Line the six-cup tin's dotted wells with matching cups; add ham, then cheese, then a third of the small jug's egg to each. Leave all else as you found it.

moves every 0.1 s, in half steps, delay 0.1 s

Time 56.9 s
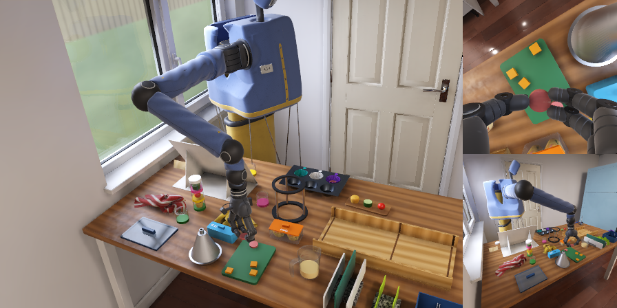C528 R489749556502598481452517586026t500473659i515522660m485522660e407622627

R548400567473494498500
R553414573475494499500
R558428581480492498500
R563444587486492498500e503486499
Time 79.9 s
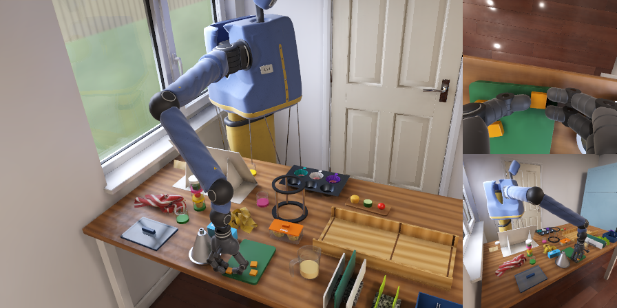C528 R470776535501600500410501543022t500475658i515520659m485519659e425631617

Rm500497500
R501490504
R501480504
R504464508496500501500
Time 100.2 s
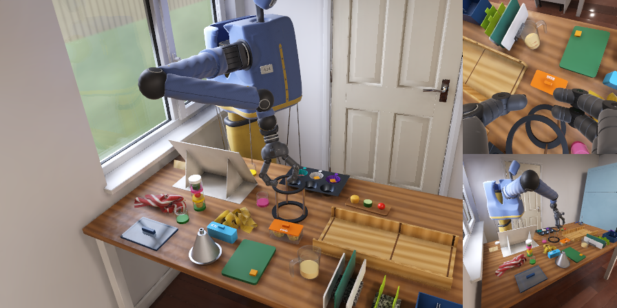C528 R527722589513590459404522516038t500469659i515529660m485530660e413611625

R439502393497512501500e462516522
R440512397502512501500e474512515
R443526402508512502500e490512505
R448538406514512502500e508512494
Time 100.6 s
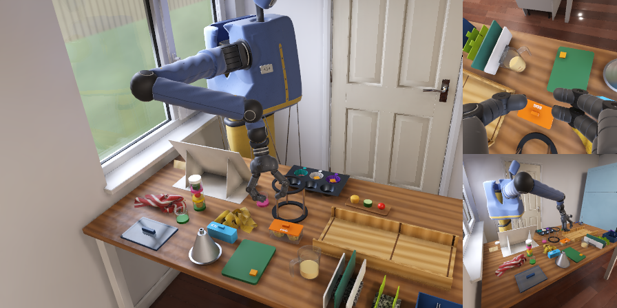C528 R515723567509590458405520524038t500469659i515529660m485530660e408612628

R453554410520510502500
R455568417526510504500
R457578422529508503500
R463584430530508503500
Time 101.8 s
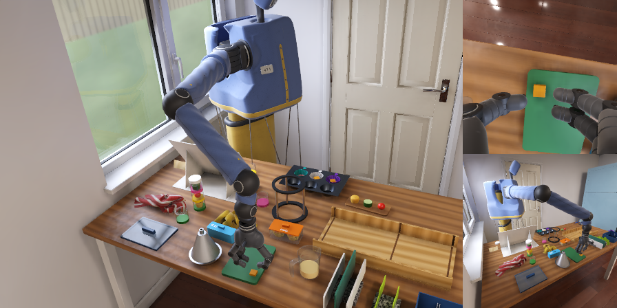C528 R493767530501600500410500543038t500469659i515529660m485530660e439629612

R501504503
hold
hold
hold
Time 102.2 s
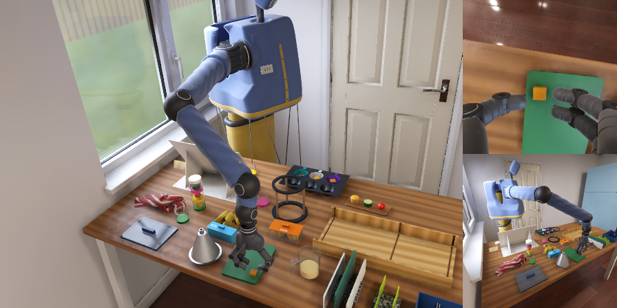C528 R493769530500600500410500543038t500469659i515529660m485530660e440630611

R501502503
R501510503
R501522503
R499528502
R499524502
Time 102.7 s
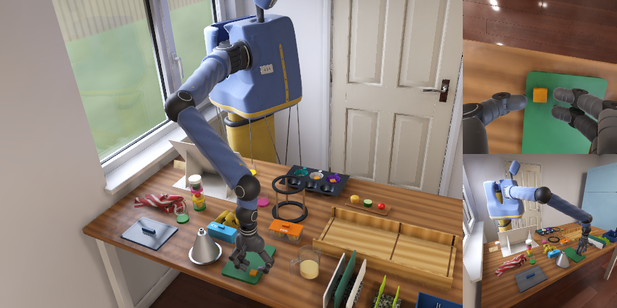C528 R493773530500600500410500543038t500469659i515529660m485530660e442633611

R501512503
R501504504
hold
hold
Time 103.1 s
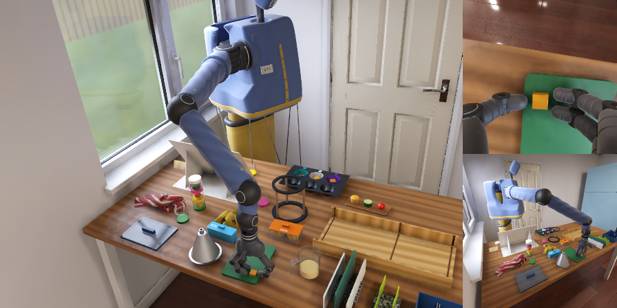C528 R493777530500600500410500543037t500469659i515529660m485529660e442634611

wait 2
Rt500505500i500496500m500496500
Rt500513500i500488500m500488500
R499498502i500488500m500488500
Rt500509500i500488500m500488500
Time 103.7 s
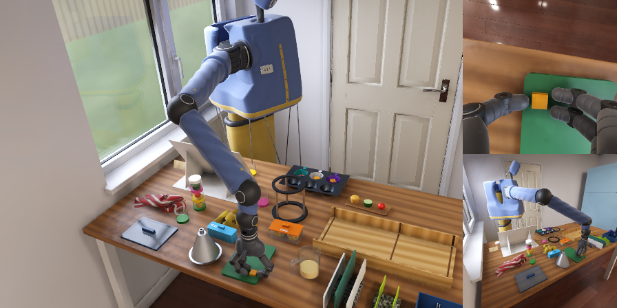C528 R493777530500600500410500543023t500477659i515522660m485523660e442634611

R501498503t500496499i500500499m500500499
Rt500497498
hold
Rt500502499i500498500m500498500
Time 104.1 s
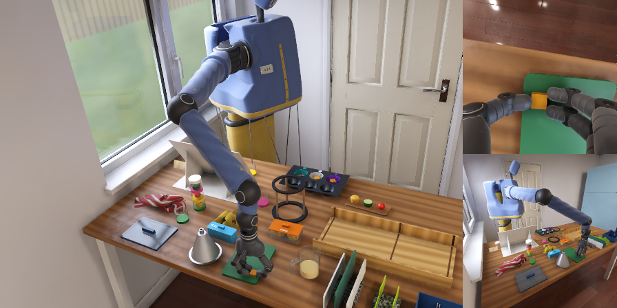C528 R493777530500600500410500543023t500475658i515520660m485521659e443634611

hold
hold
R501496504
R501486504
R502472507498500499500
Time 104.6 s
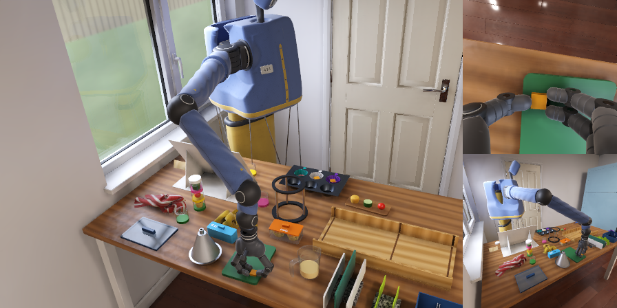C528 R493777530500600500410500543021t500476658i515520660m485520660e442634611

R506452514494500498500i500498499m500498499
R509436524492500498500
R512420535486502498500
R519406546482504497500e428458530
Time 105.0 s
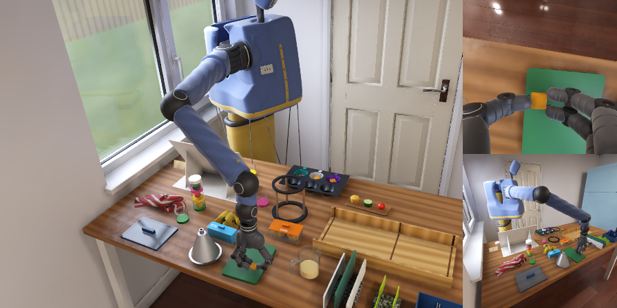C528 R494766533501600494410504543021t500476658i515519660m485520660e430627615

R523396560478504495500e424454537
R527392567474504496500e422464541
R529394574472504495500
R532400579472504495500
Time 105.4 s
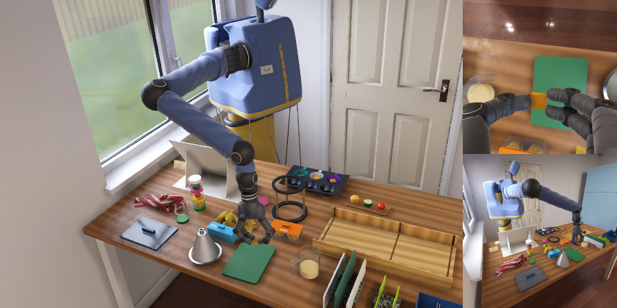C528 R500743545504597475411515544021t500476658i515519660m485520660e412618625

R536416585476504495500
R539428590481504494500
R541446597487506494500e481488515
R547460605494506494500e497490503
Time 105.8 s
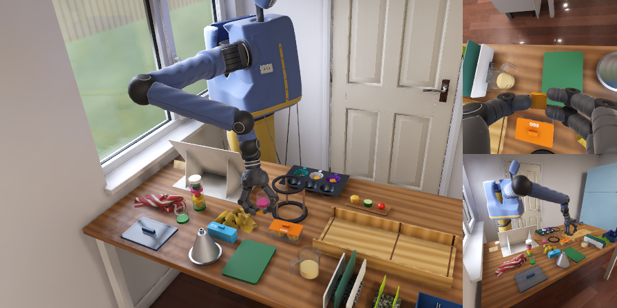C528 R508726564507591458414527543021t500476658i515519660m485520660e403615630

R551476612500504494500e508492496
R553490619502504492500e518492489
R555498620505506491500e531492480
R560500617507506492500
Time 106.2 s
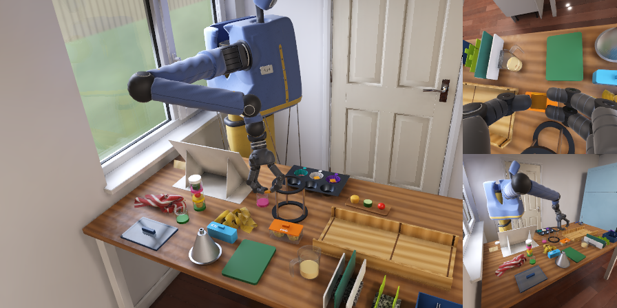C528 R517721585510589456417532545021t500476658i515519660m485520660e406613629

R568500611509506492500
R577500604509506490500
R586502594509504490500e585488457
R594500588510504488500e597488457
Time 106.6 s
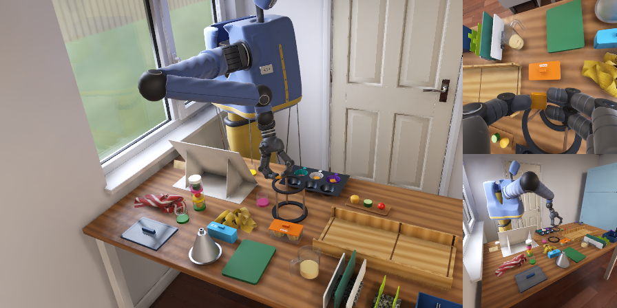C528 R531721608515590459422536551021t500476658i515519660m485520660e420611621

R603498580508504488500e607492458
R606500575508504488500e614492462
R601506573509504490500e611500468
R587512576511504493500e600504475
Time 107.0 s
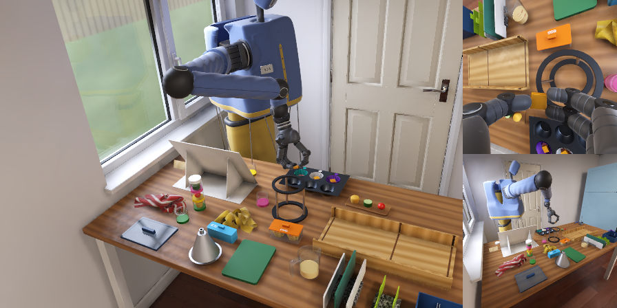C528 R557722628522591464428540556021t500476658i515519660m485520660e454606609

R569522580514504496500
R550532587515504500500
R529544595515504505500
R511554600517504507500e582534492
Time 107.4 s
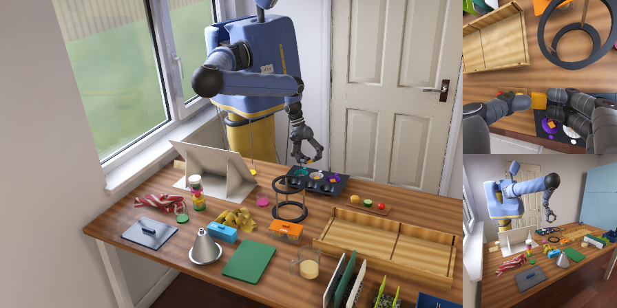C528 R570727643523593471430537562021t500476658i515519660m485520660e473608606

R496562601517504512500e575542494
R486568605519504514500e578554497
R484570606521502515500e571562499
R484570604519502514500
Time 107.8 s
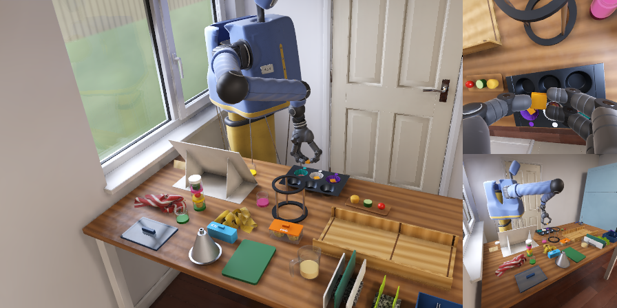C528 R569741665514597482430523568021t500476658i515519660m485520660e495617605

R485570594517502514500
R489564581515502511500
R490562564512502510500
R493558548508502507500e518560508
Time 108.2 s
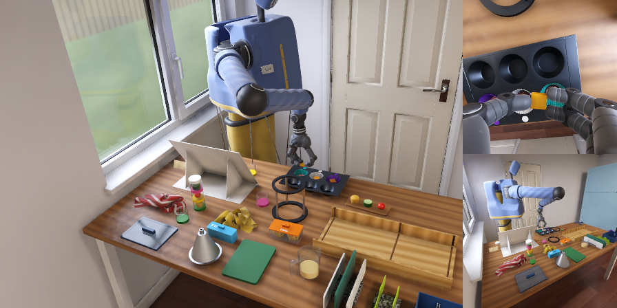C528 R566757686504600495430507571021t500476658i515519660m485520660e510632606

R497546530507502504500e504544508
R499534516
R500522508
R499514504
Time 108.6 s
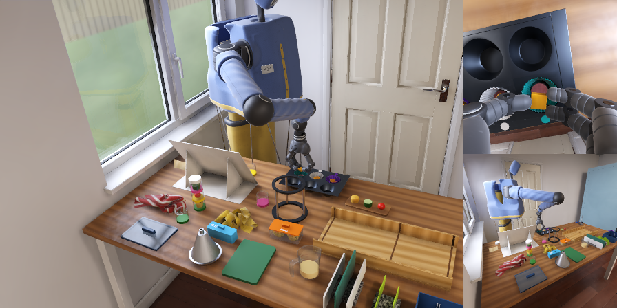C528 R565768693500600499431501572021t500476658i515519660m485520660e514644608

R499506504
R501500503
hold
hold
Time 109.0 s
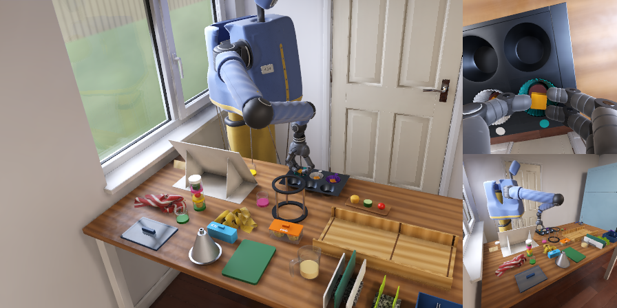C528 R565770693501600500431501572021t500476658i515519660m485520660e514645608

hold
hold
hold
R501500503
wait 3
R501496504t500501500m500499500
R501494504t500501500i500499500m500499500
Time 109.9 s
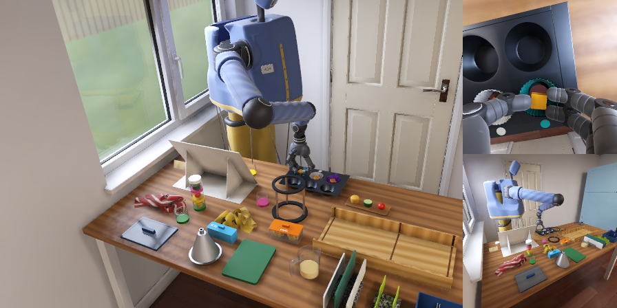C528 R565770693501600500431501572021t500476658i515519660m485520660e513645608

R501494503t500498500i500502500m500502500
R499494502t500497500i500503500m500503500
Rt500495500i500505500m500505500
R501492503t500492500i500509500m500509500
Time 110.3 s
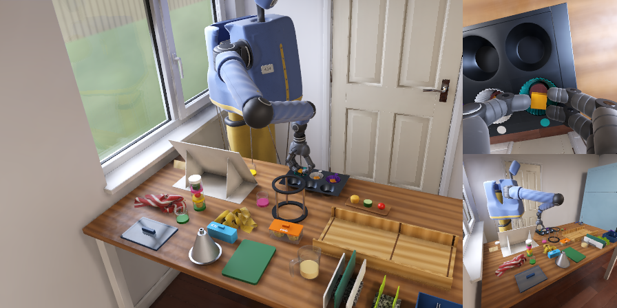C528 R565769693501600499431501572024t500474659i515521660m485521660e513645608

R501480503t500495500i500508500m500508500
R500466500i500506500
R497442491499500497500
R496420478497500495500e462426488
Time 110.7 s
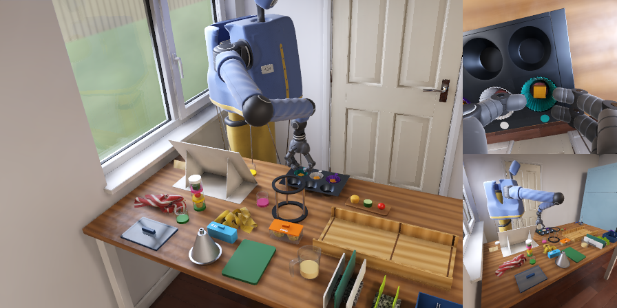C528 R565765693501600499431501572039t500468659i515529660m485530660e513641608

R495412469495500494500
R496418467494500494500
R498436472495500494500e458424495
R497462482497500495500e475426500
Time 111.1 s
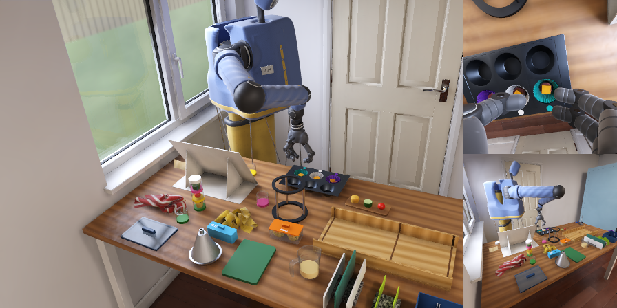C528 R564746685506600496431507572040t500468659i515530660m485530660e504620605

R500480492e485454502
hold
hold
hold
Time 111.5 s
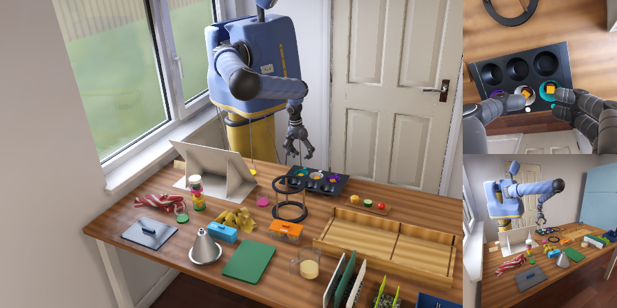C528 R564742683508600495431509572040t500468659i515530660m485530660e504614606

hold
Rt500494507i500507507m500507507
Rt500478516i500526517m500526517
Rt500454519i500546518m500546518
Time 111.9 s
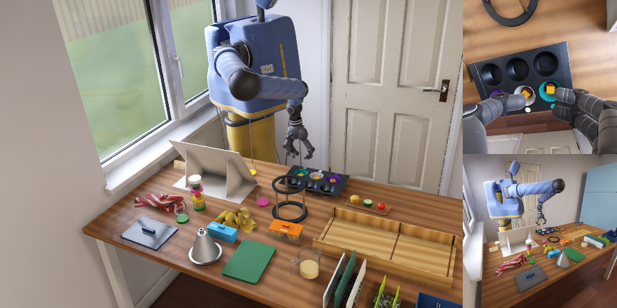C528 R564742683508600495431509572049t500464663i515535665m485535665e504614606

Rt500455511i500549509m500549509
Rt500465501
hold
Rt500492498i500505499m500505499
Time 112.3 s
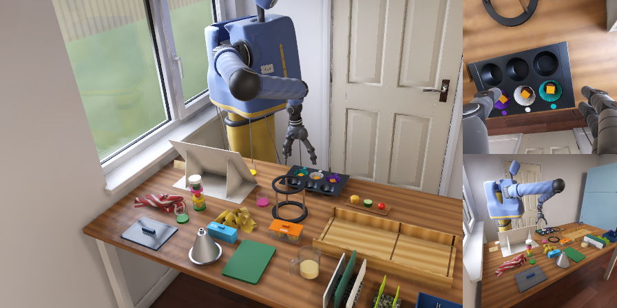C528 R564743683508600495431509572147t500416679i515585679m485585679e504614606

hold
R502498501t500504500i500496500m500496500
R502494492499504502500t500512500i500488500m500488500
R504488480499510502500t500512500i500488500m500488500
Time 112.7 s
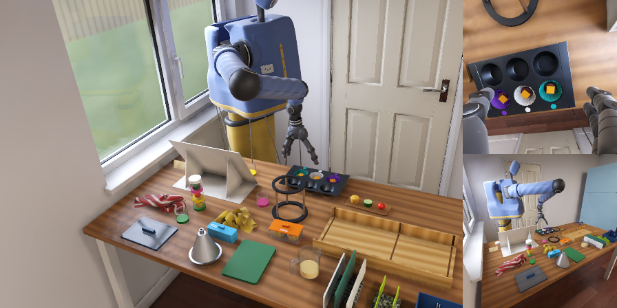C528 R564743683508600495431509572152t500410677i515589678m485589678e503614606

R509482463499518502500t500510500i500489500m500489500
R513476445499524504500t500507500i500489500m500489500
R515468425498532506500t500506500i500489500m500489500e458458501
R520460410498540508500t500505500i500496500m500496500
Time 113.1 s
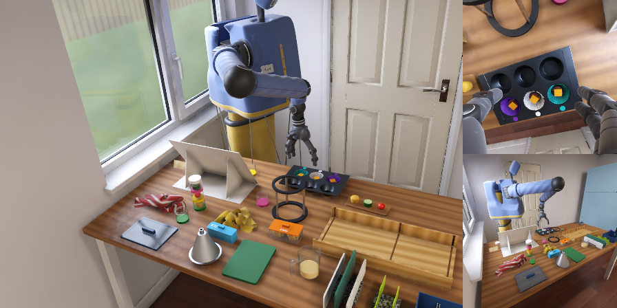C528 R565739675505600494441508580126t500424677i515573678m485573678e498610606

R523456398498546508500t500506500i500496500m500496500
R521456391498550508500t500501500i500499500m500499500e468458509
R516458396497550510500t500501500i500494500m500494500e486434512
R510462402497550510500t500500499i500498500m500498500e492442512
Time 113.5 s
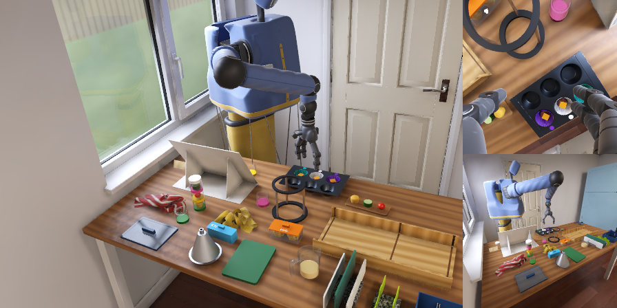C528 R569731652497600493471506595114t500430677i515567678m485567678e490600607

R502470415498550508500t500504499e483468507
R492480424500550508500t500507500i500495500m500495500
R482488431502550507500t500503500i500501500m500501500
R477492440502552507500t500504500i500497500m500497500e479492502
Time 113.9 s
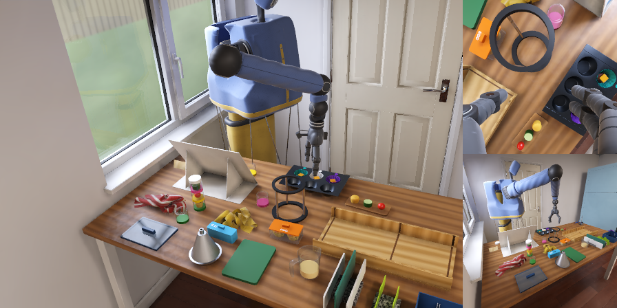C528 R569724630487599497514505599105t500435677i515562678m485562678e485592608

R471496445504552508500t500499500i500502500m500503500e487476507
R472494447504550508500e484490503
R471496451504550508500m500502500e473512498
R470498449504550508500e472522495
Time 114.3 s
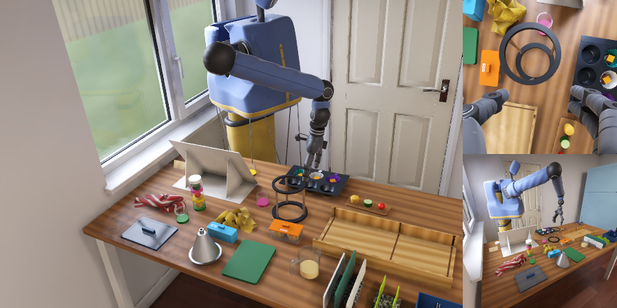C528 R563724619483598505546503588106t500435677i515563678m485564678e482588609

R472498443504550508500e472522495
R475498440505550506500e472522495
R478498437505552504500e474524496
R481498433507552504500
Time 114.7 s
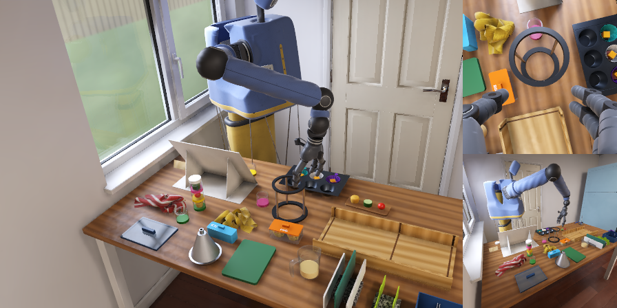C528 R556724606482597516577503564107t500434677i515564678m485564678e475592609

R485496428508550502500
R488496425506550500500
R488498423506550500500
R489498421508550500500e497526495
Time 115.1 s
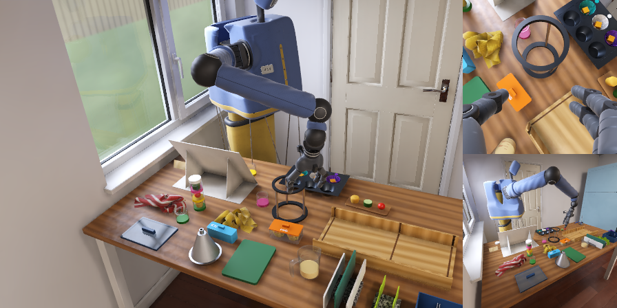C528 R553724590490595528596502530107t500434677i515564678m485564678e470598608

R490498424508550500500e509510497
R490498424506550500500e507508498
R491498422506550500500e501526496
R488504423507552498500e500538494
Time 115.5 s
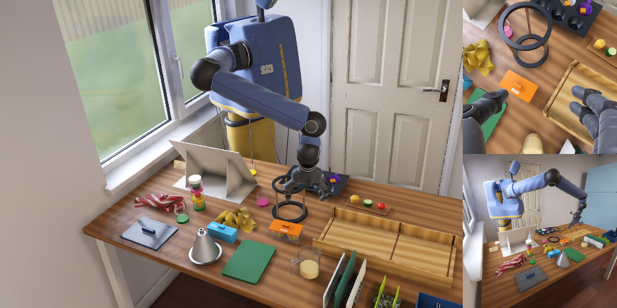C528 R550724570504593537599502486107t500434677i515564678m485564678e470603607

R488510423506552495500e498546493
R488514423506550495500
R488518425504550495500
R490522426504552495500
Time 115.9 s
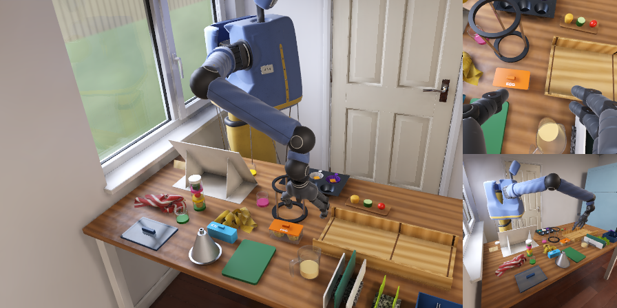C528 R548727554519591538588502453107t500434677i515564678m485564678e468609606

R489528427504550493500
R490530432502546492500
R493530443502540494500
R493530454501534496500
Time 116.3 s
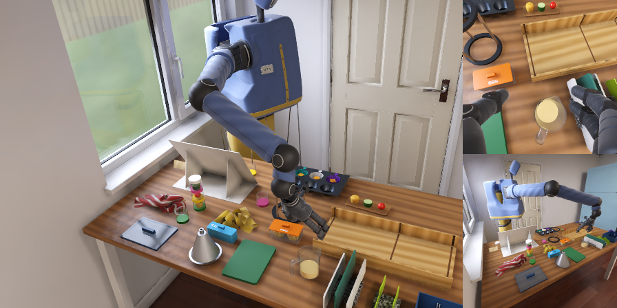C528 R546734535537588531562501422107t500434677i515564678m485564678e465624605

R498526468499526496500
R498520479499518497500
R499516489499510497500
R503510499498504499500
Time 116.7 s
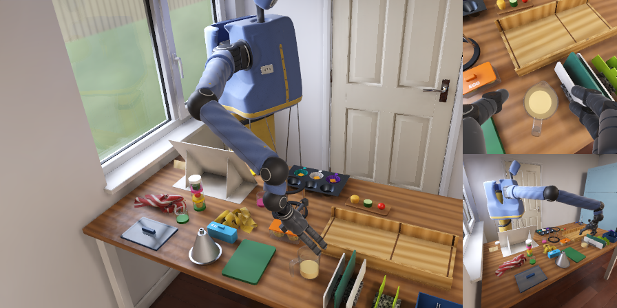C528 R545740527543587525548501412107t500434677i515564678m485564678e463630606

R501504504
R503498505
hold
hold
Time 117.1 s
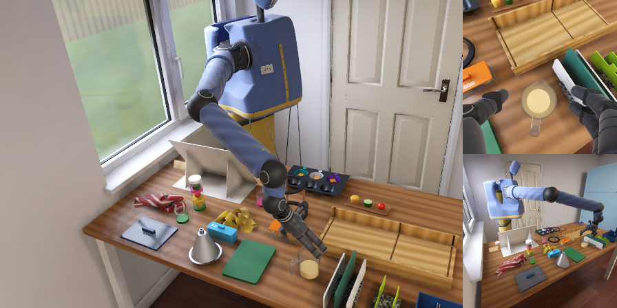C528 R545741527544587524547501412107t500434677i515564678m485564678e463631606

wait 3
R500494506
hold
R501496504
hold
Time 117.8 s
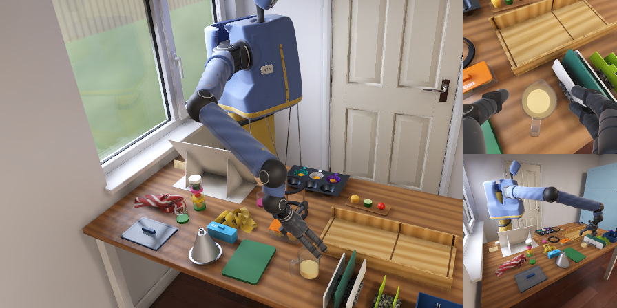C528 R545741527544587524547500412107t500434677i515564678m485564678e462631606

hold
R499508504500504500500t500505500i500496500m500496500
R498520506500506500500
R496538505500506500500i500496500m500496500
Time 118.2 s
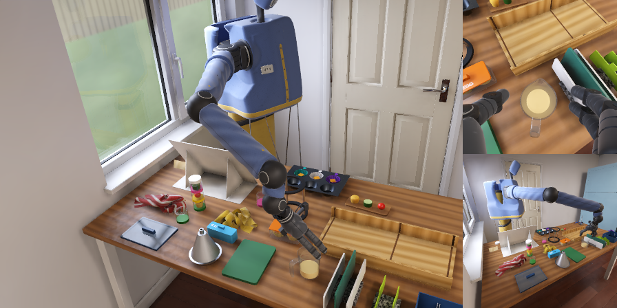C528 R545743527544587523545501411101t500438677i515561678m485562678e461633606

R494554505500506500500t500504500
R497564503500506500500t500500499m500498500
R499564504t500503500i500496500m500496500
R501554504498502499500t500510500i500490500m500490500
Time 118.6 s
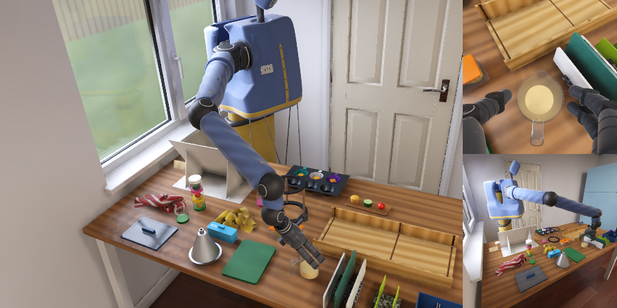C528 R544755527545587522542501409097t500440676i515560678m485559678e462639606

R501542504t500501500i500498500m500498500
R499526504t500496500i500503500m500503500
R501512504t500494500
R501504504
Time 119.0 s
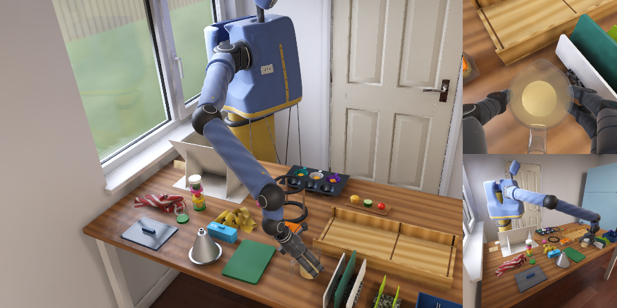C528 R544764527545587521541500409095t500441677i515558678m485558678e465646607

hold
hold
Rt500505500i500496500m500496500
Rt500513500i500488500m500488500
hold
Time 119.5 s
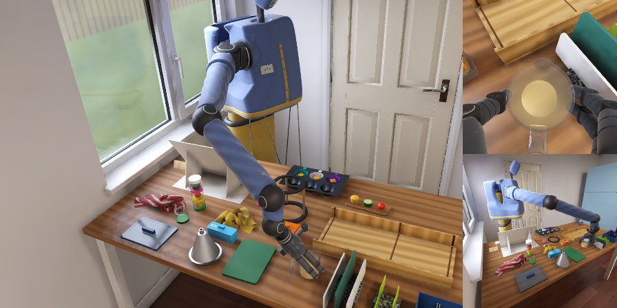C528 R544765527545587521541500409087t500445677i515554678m485554678e465646607

Rt500510500i500488500m500488500
Rt500498500i500488500m500488500
Ri500501500m500493500
Rt500507499i500498499m500499499
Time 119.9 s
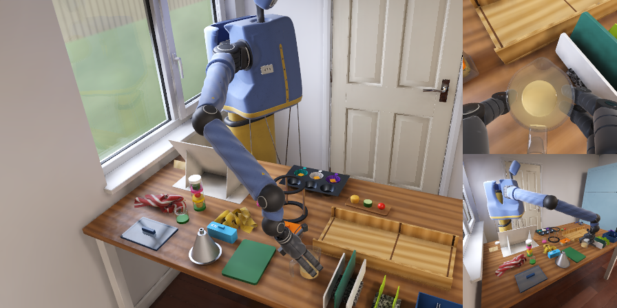C528 R544765527545587521541500409073t500449677i515545679m485543679e465646607

Rt500516498i500496499m500498499
R501494504t500521497i500489498m500493498
R501486504t500516498m500490499
R501476504t500516497i500486498m500488498
